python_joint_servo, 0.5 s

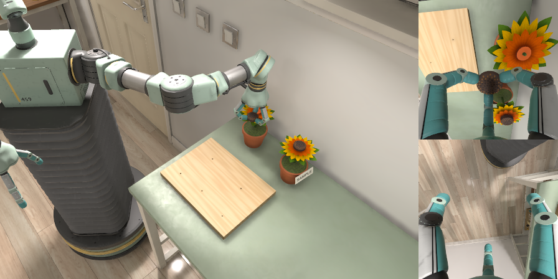R joints 100 6 -75 90 -130 134 127, 450 44 302, 0 0 -100, 0 100 0, 142, tips 0 -82 147, 71 41 147, -71 41 147. L joints 105 46 83 76 45 109 -3, 140 752 215, 0 -1 -100, -91 42 0, 37, tips 0 29 132, 22 -13 131, -22 -12 132. Torso joints 367. Base. Camera 986 568 1066, -66 2 -75, 3 100 0
right.servo_j([1.738, 0.098, -1.308, 1.562, -2.269, 2.340, 2.213])
right.gripper.move(0.142)
right.move_thumb(0.000, -0.082, 0.147)
right.move_index(0.071, 0.041, 0.147)
right.move_middle(-0.071, 0.041, 0.147)
left.servo_j([1.825, 0.806, 1.441, 1.333, 0.777, 1.900, -0.046])
left.gripper.move(0.037)
left.move_thumb(0.000, 0.029, 0.132)
left.move_index(0.022, -0.013, 0.131)
left.move_middle(-0.022, -0.012, 0.132)
torso.move(0.367)
base.move(0.000, 0.000, 0.000)

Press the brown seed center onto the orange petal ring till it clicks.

left.servo_j([1.833, 0.851, 1.432, 1.293, 0.785, 1.897, -0.050])
left.gripper.move(0.023)
left.move_thumb(0.000, 0.011, 0.122)
left.move_index(-0.002, 0.001, 0.113)
left.move_middle(0.003, 0.000, 0.113)
